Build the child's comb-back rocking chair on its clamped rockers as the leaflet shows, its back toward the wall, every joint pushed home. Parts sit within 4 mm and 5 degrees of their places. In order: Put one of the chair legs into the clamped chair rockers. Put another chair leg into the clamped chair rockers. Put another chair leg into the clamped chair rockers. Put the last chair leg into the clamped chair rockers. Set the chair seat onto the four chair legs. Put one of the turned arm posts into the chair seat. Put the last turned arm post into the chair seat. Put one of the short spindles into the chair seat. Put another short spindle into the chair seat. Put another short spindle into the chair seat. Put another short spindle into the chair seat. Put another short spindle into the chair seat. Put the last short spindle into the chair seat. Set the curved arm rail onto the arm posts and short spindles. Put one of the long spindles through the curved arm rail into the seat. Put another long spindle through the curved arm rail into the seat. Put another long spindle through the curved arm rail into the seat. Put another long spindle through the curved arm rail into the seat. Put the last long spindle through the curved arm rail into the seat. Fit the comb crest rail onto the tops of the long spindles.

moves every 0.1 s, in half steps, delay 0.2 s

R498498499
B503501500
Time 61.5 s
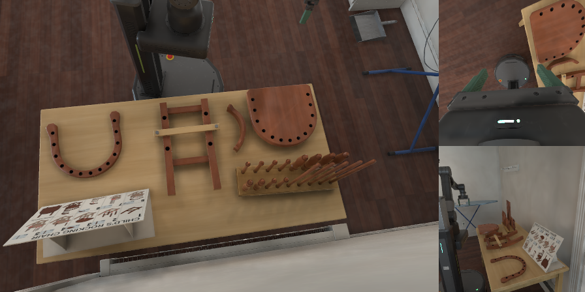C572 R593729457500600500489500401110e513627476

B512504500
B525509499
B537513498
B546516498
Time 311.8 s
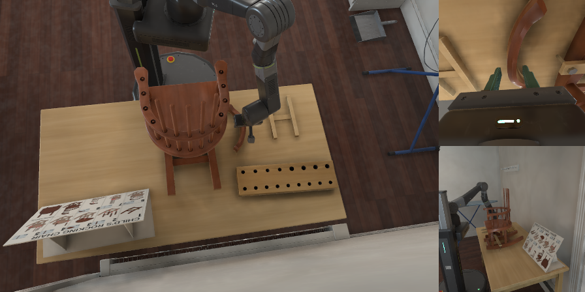C572 R547816375497598521401500485046e546671393

R497512501
R497502501
hold
R499498502500500500460
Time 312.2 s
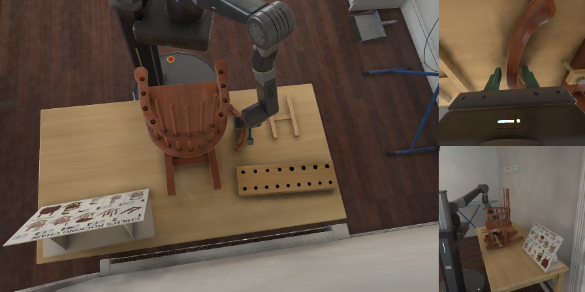C572 R547820375497598521401500485046e546674392

R499498502500498500460
R499498502500498500460
R499498502498500499460
R499498502498500499477
hold
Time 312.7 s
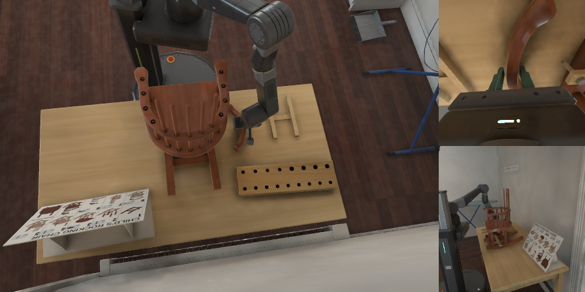C572 R547820375497598521401500484022e547674392

hold
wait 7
R500476500
R500450500
R497424501
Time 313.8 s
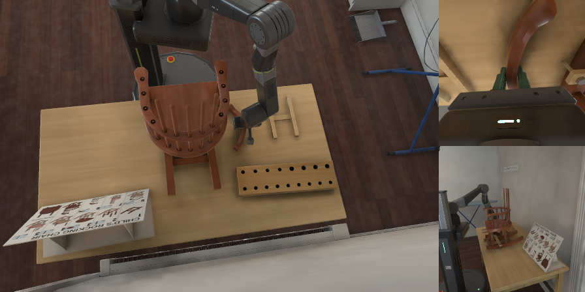C572 R548818375497598520401500484022e546673393

R497406501500502500500
R497396501
R497394501
R497394501500502500500
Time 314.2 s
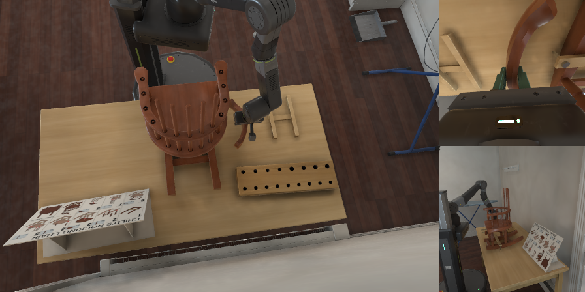C572 R547802375497598520401500485022e541656399

R497394501500504500500
R497392501501504503500
R497392501501506503500
R497392501500506500500
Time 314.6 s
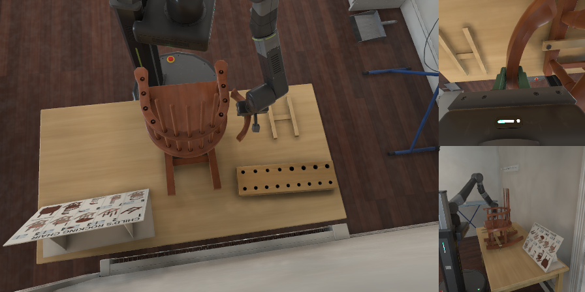C572 R547779375498598520401500487022e533638409

R496394500500506500500
R496394500500508500500
R496394500500510500500
R496392500500510500500
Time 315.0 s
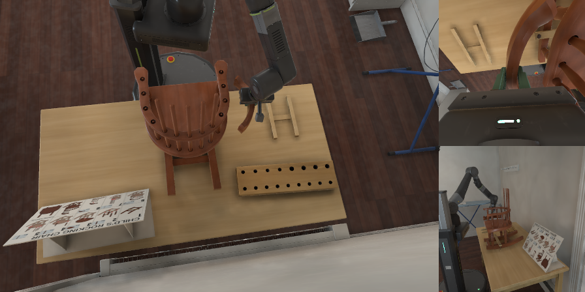C572 R546752375498598520400500493022e524625420

R494392500500512500500
R494394500500516500500
R494394500500518500500
R491394496502522501500
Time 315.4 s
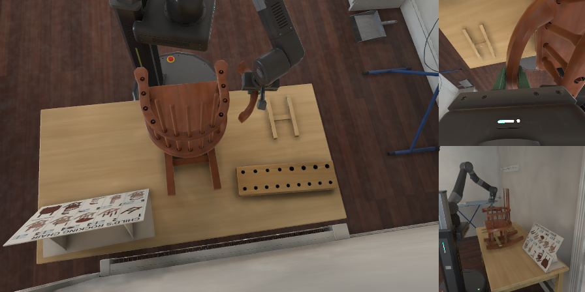C572 R546731374500598520400500501022e515615430

R486394493500524500500
R481398489500528500500
R476400485500532500500
R474408479500534500500
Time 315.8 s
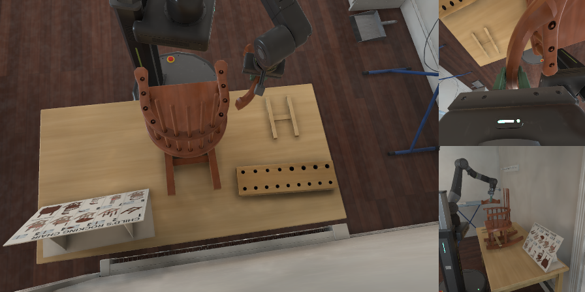C572 R543708373504598520402500519022e506609439

R471416476500536500500
R467426473500536500500
R464434471500536500500
R461444468500536500500
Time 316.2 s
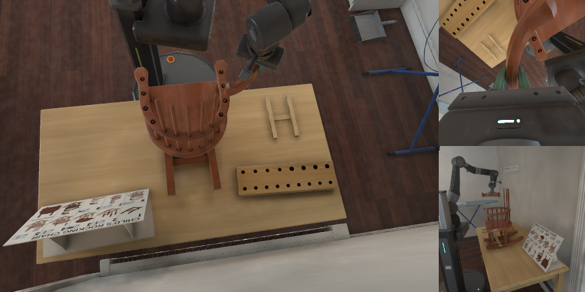C572 R536687367510598518412500548022e501607442

R460450466500536500500
R458454465500536500500
R456460464500536500500
R451464460500536500500
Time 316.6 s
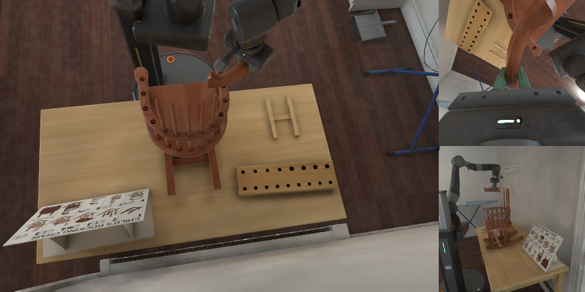C572 R528676360514598515426500568022e497607440

R448468457500536500500
R445470452500536500500
R442470450499536502500
R436470444499536502500
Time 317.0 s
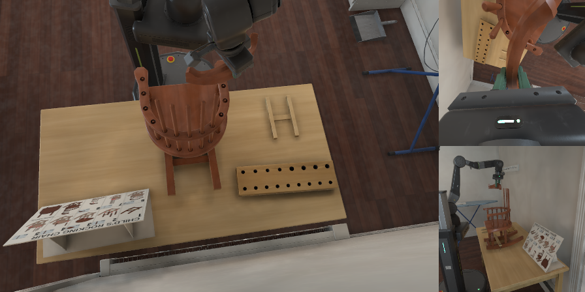C572 R517669350518598511448500585022e494609435

R429472439498534499500
R427482438498528499500
R435494446500522500500
R456510464500516500500
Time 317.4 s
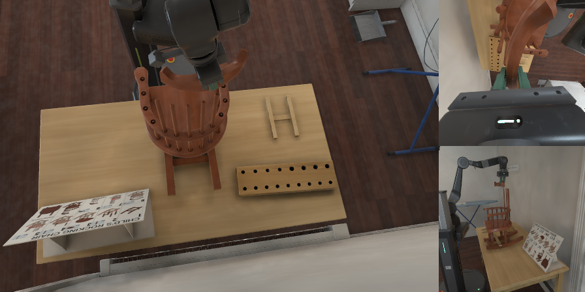C572 R500663335520598505475500597022e490612425

R477520483499510502500
R493512497499506502500
R500502500
hold
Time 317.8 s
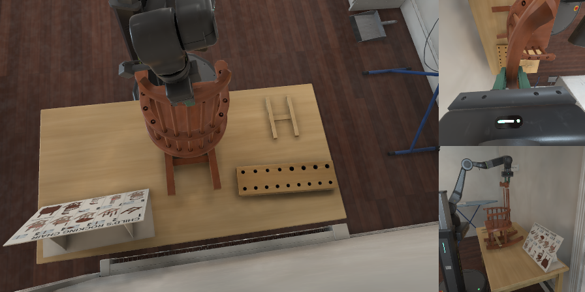C572 R493666330520598503484500599022e488615421

hold
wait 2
R502498505
hold
R502498505
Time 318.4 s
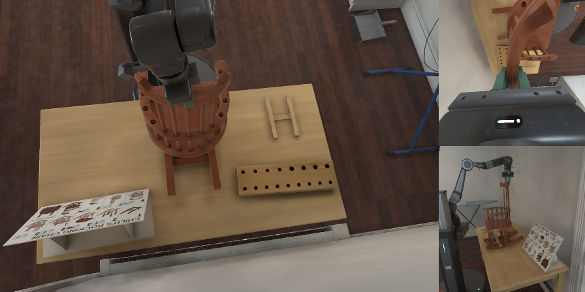C572 R493666329520598503484500599022e488615421

hold
R501498503
hold
R502504501
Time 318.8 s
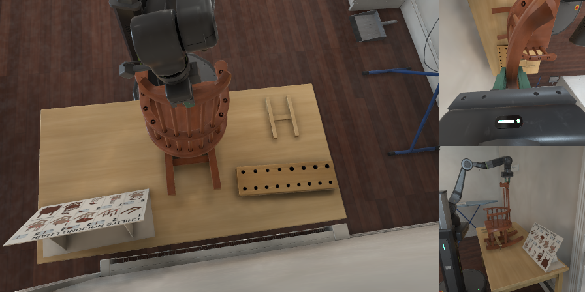C572 R494666330520598503484500599022e488615421

R503512499
R503516499500498500500
R500516500
R499518502
R500520504
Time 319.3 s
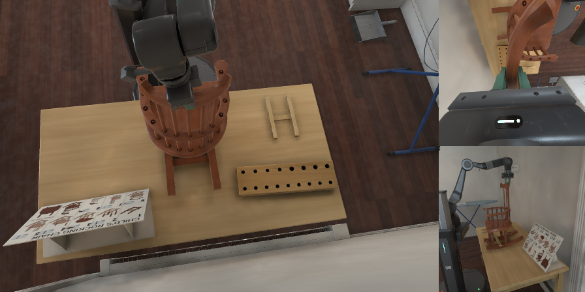C572 R494669329520598504483500599022e488615420

R500520504
R501518503
R499512502
hold
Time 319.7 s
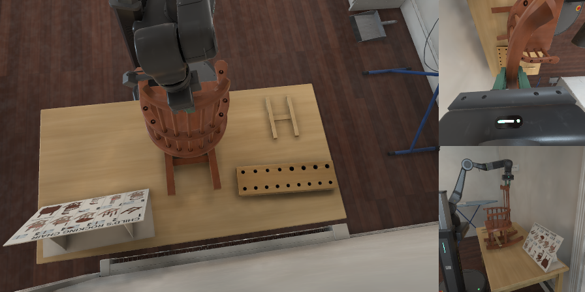C572 R494674329520598504483500599022e488615420

hold
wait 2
R501502503500500500518
hold
hold
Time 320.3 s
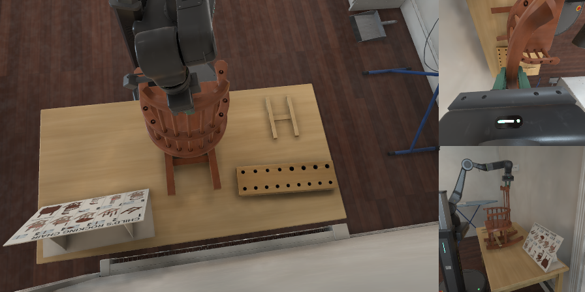C572 R494675329520598504483500599022e488615420

hold
R501498503
hold
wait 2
R501474503
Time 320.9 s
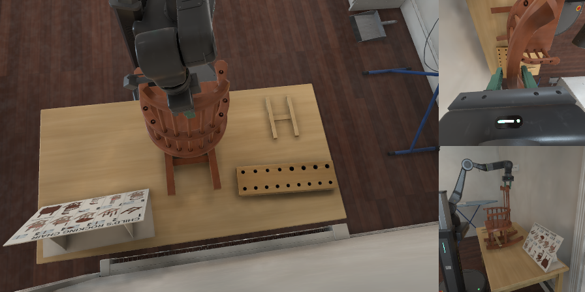C572 R494675329520598504483500599040e488615420

R501450503500500500540
R501440503500500500540
R500440506500500500540
R499452519500500500540
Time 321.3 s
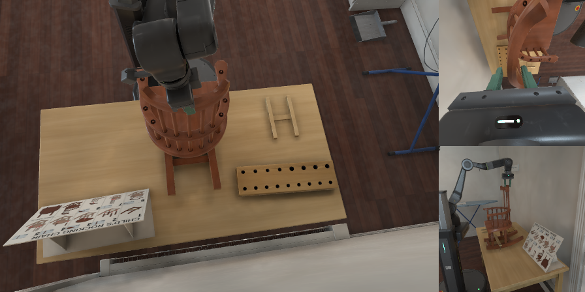C572 R494665329520598504483500599040e488615420

R494466538500500500540
R489478569500500500522
R485486592
R485492603
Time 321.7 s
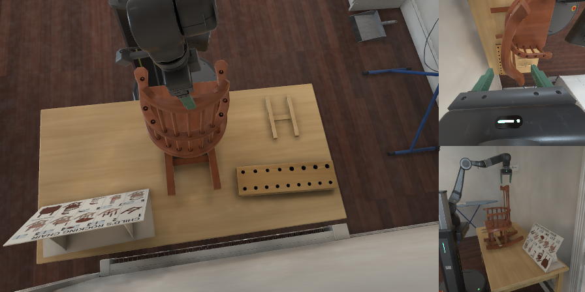C572 R492658337520598504483500599090e487611428

R484496599
R488496579
R490496556
R496496528
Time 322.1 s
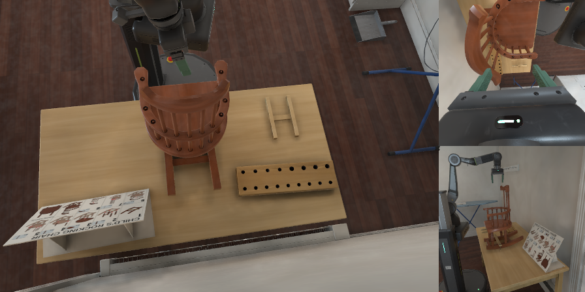C572 R489657358520598503483500599090e485604449

R498498510
hold
hold
hold
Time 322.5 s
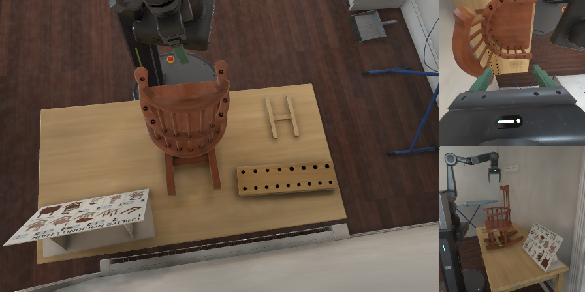C572 R488657361520598504483500599090e485603452

hold
hold
hold
hold
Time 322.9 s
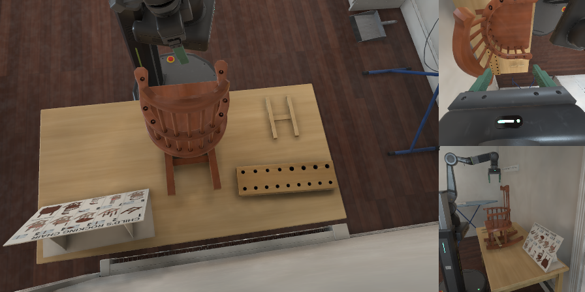C572 R488657361520598504483500599090e485603452

hold
hold
hold
hold
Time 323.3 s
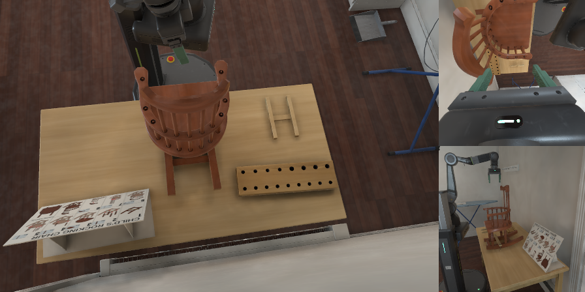C572 R488657361520598504483500599090e485603452

done
